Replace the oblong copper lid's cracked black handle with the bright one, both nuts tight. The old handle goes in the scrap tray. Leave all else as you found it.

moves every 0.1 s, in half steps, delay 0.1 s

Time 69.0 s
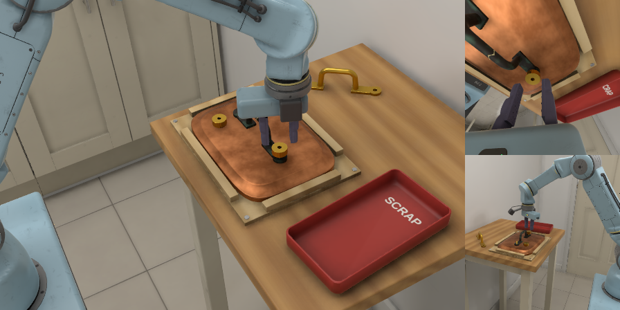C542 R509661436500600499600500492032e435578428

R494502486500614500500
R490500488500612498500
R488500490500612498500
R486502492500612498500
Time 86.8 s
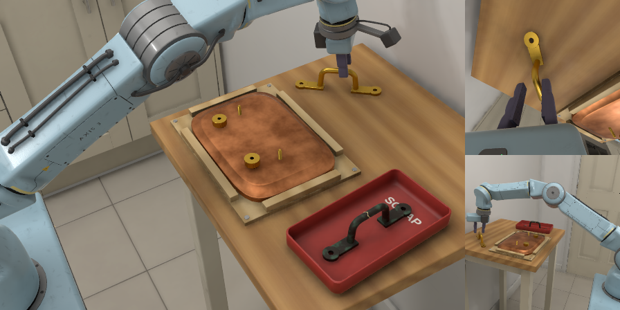C542 R538668487513599506472510405027e467612435

R502504506
hold
hold
R500500500500500500473
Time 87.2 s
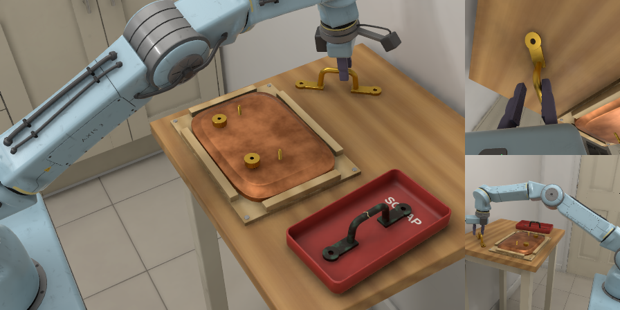C542 R538669488513599506472510405027e467614436

hold
hold
hold
hold
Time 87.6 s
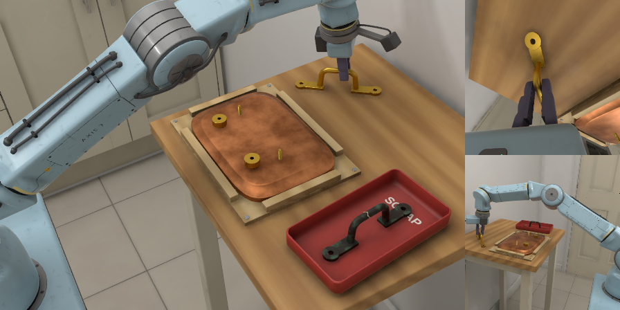C542 R538669488513599506472510405010e467614436

hold
hold
hold
hold
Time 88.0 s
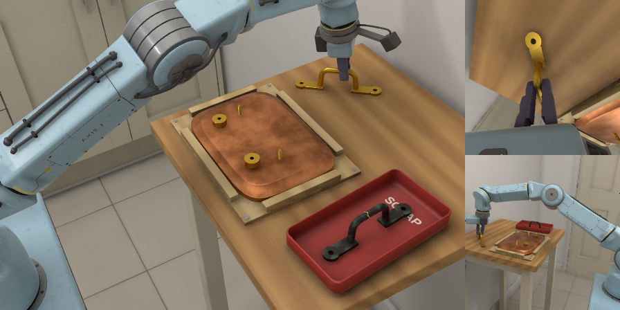C542 R538669488513599506472510405010e467614436

hold
R500488500
R500476500
R500464500
R500458498500502500500
R494450492500508500500
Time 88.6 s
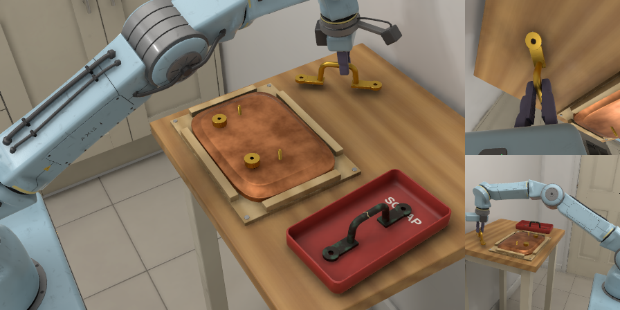C542 R538665488513599506472510404010e466613436

R486446484500514500500
R470454468500520500500
R456472450500526500500
R446480438502532500500e458418432
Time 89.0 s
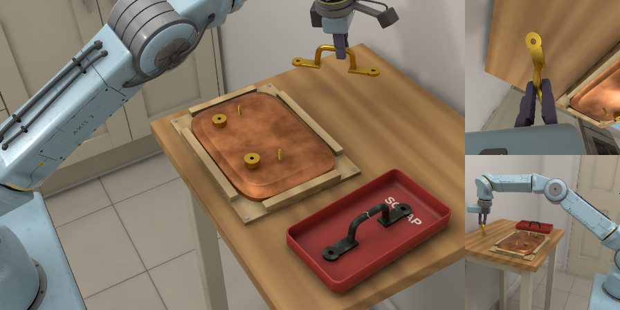C542 R535655484513599505463510408010e463605433

R438488430502538500500e450420432
R432496422500542500500e440422442
R426498416500546502500
R422498412500550502500
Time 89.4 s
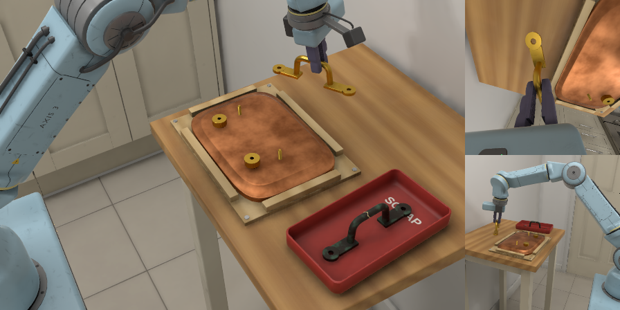C542 R522652469515599502439511422010e451587419

R428500420500548502500
R438504432500542500500
R458510452500530500500
R474512472500520502500
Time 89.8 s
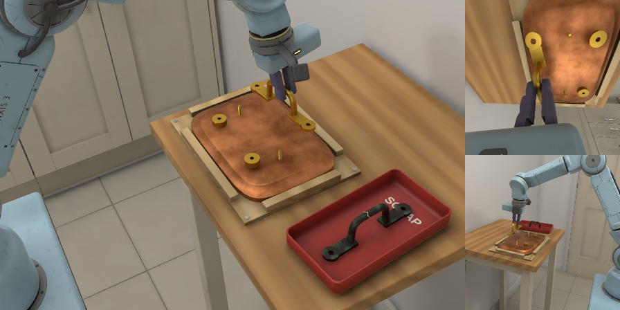C542 R506653452514599497416511448010e436575411

R488510488498510502500
hold
R500500500500500500500
hold
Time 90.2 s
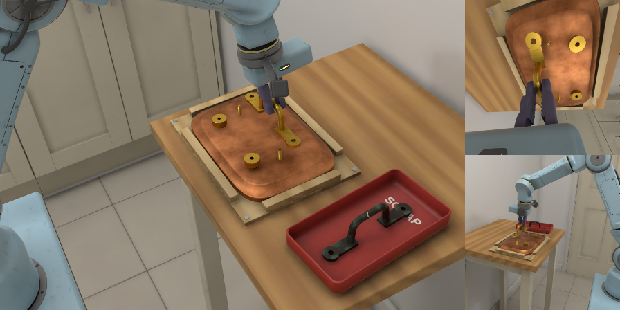C542 R503655448513599495411510456010e433573410

R500498500
R492498502
R484500502502498500500
R476502502
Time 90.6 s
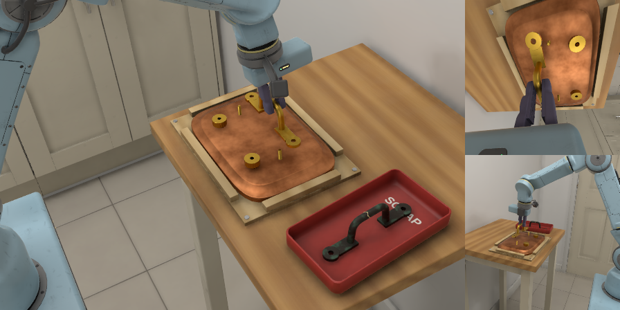C542 R502655448513599495411510456010e433573410

R472506500500498500500
R480512500
R492516500
R500516500
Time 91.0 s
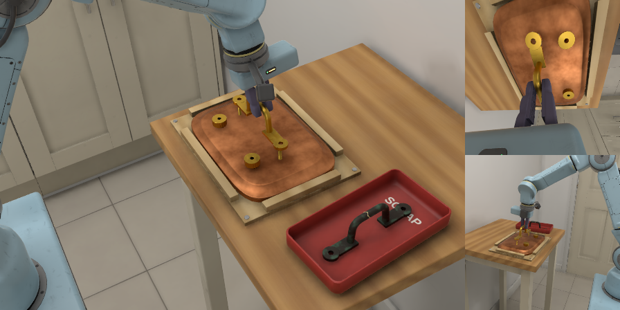C542 R497657448513599496412510455010e430571410

R500516500
R500518500
R500516500
R500514500
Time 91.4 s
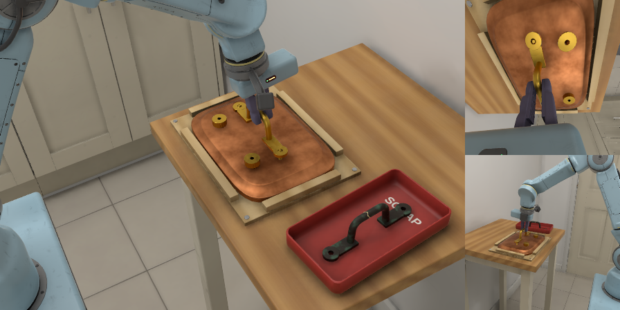C542 R497661448513599496411510455010e431572410

R500512500
hold
hold
hold
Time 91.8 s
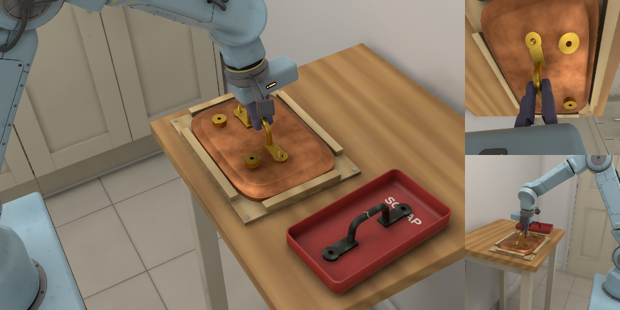C542 R497663448513599496412510455010e432572411

R500500500500500500514
hold
hold
hold
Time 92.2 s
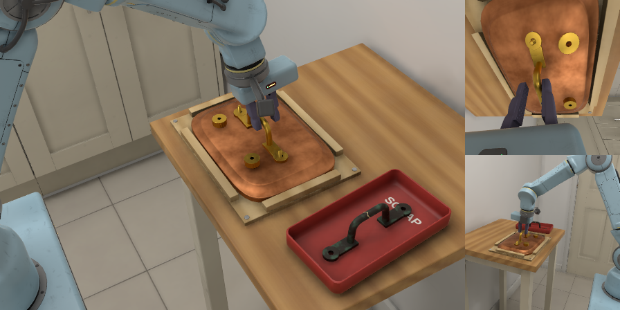C542 R497663448513599496412510454024e432572411

R498496500500500500476
R494490498
R492480498
R494474500
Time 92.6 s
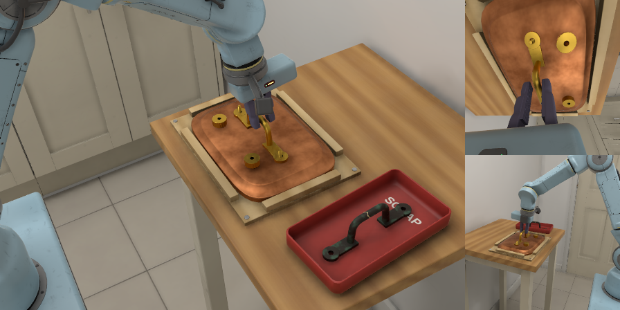C542 R496662448513599496412510454011e431572411

R494472496502500502522
R490472484502500504500
R486476466502498506500
R482490446502498510500
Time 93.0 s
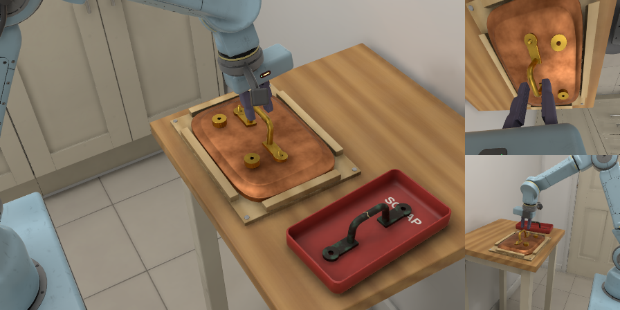C542 R495656446512599497411509454028e428570409

R482504438504500512500
R482514442504500510500
R486522458502500510500
R492522476502500508500
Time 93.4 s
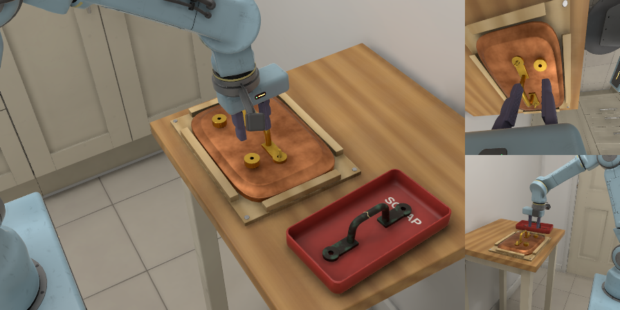C542 R491657433504600499411503454032e424568403

R496518490502500506500
R498508498
hold
hold
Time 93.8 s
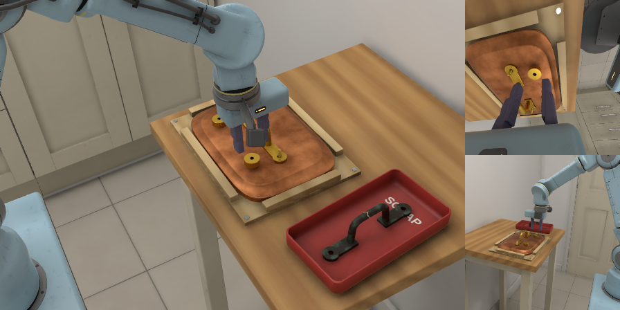C542 R490660431500600500411501454032e426569402

R500512500
R498522500
R498530500
R500530500
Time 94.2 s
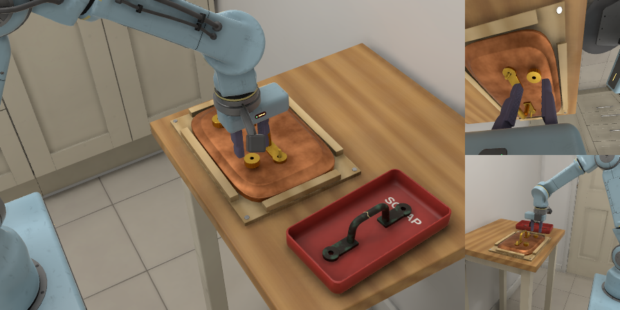C542 R490663431500600500411500454032e427569402

R500528500
R500524500
R502518502
R506512502
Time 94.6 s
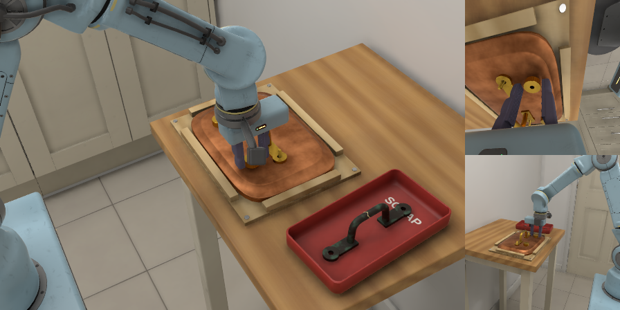C542 R490669432500600500411500454032e430571402

R504506502
hold
hold
R500500500500500500482
hold
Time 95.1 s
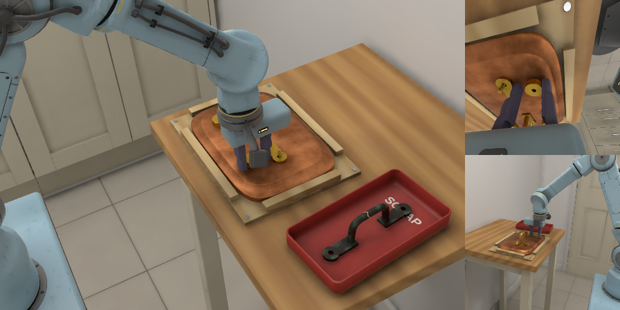C542 R490670432500600500411500454032e431571402

hold
hold
hold
hold
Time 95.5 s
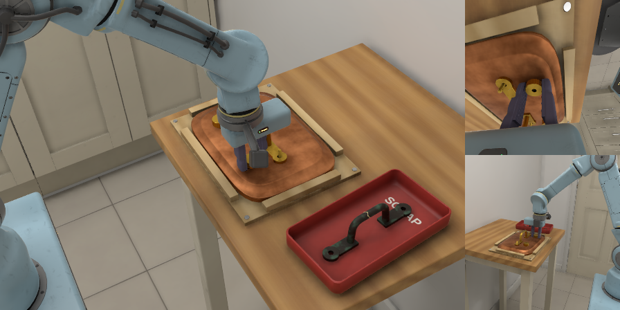C542 R490670432500600500411500454024e431571402

hold
hold
R500488500
R500476500500496500500
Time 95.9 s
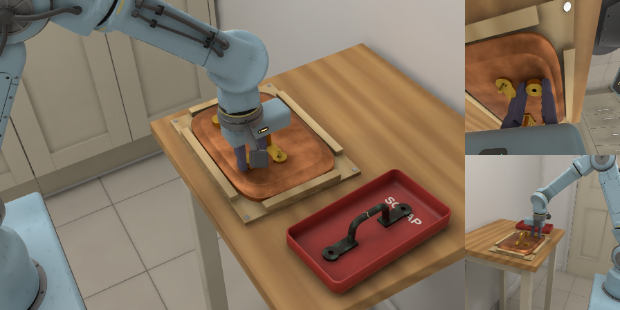C542 R490670432500600500411500454023e431571402

R504466500500476500500
R512462500500454500500
R530466502500430500500
R544476502500414500500
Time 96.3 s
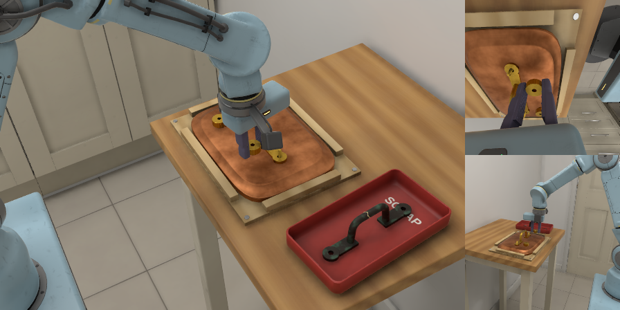C542 R492663432501600500425501434023e429570401

R550488502500408502500
R546496502500410500500
R536500502500422500500
R524500500500442500500
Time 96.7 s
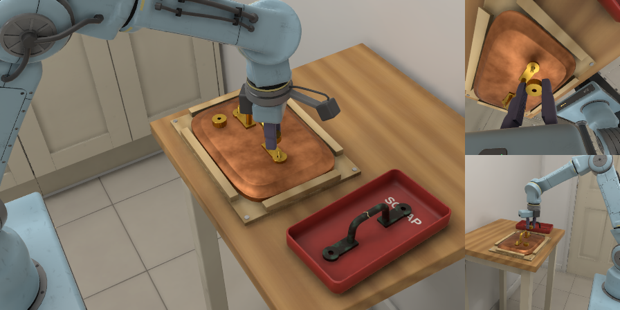C542 R502660432500600500483500401023e437575397

R512500500500468500500
R504502500500490500500
R500500502
hold
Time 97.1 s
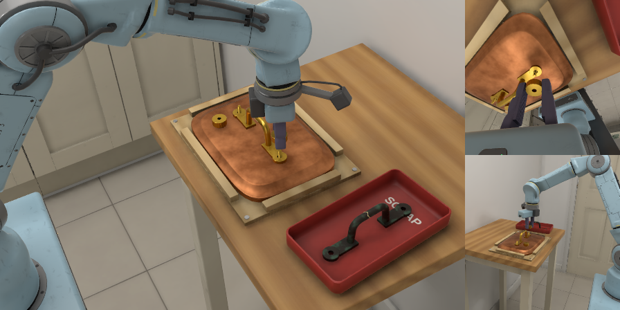C542 R505660433500600500504500400023e440577395

R498502500
R498514502
R498526504
R500524504
R500516502
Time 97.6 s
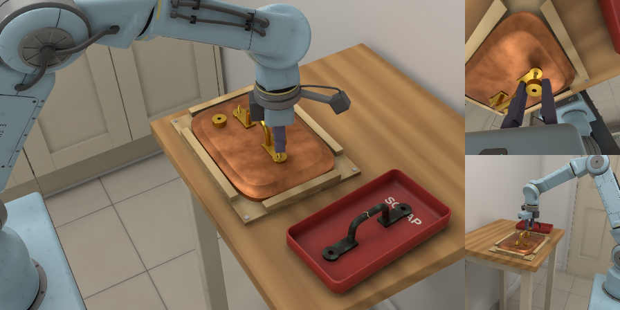C542 R504663433499600500503500400023e441578396

R500514500
R500514500
R498514500500498500500
R498512500
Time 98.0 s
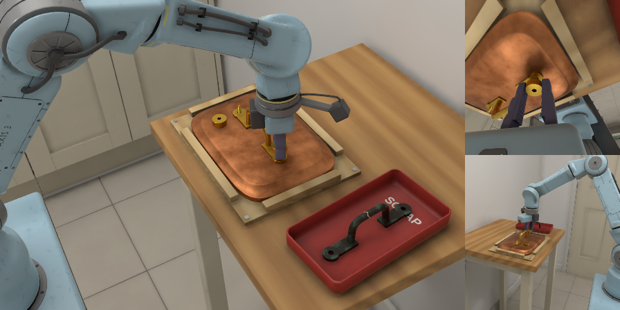C542 R505667433500600500503500400023e443579396

hold
R500504500
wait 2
R496504500500534500500
R492504502500570500500
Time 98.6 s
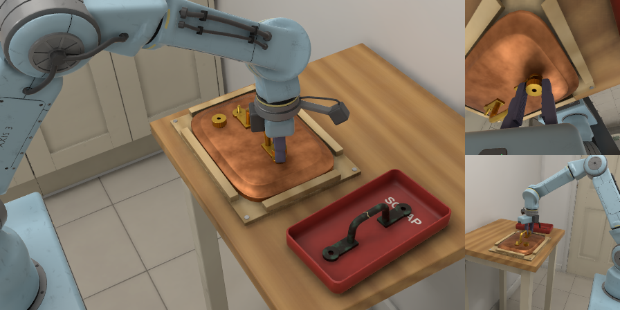C542 R504668433500600500504500400023e443579396

R490504504500590500500
R490504506500600500500
R490504508500604500500
R492504510500606500500
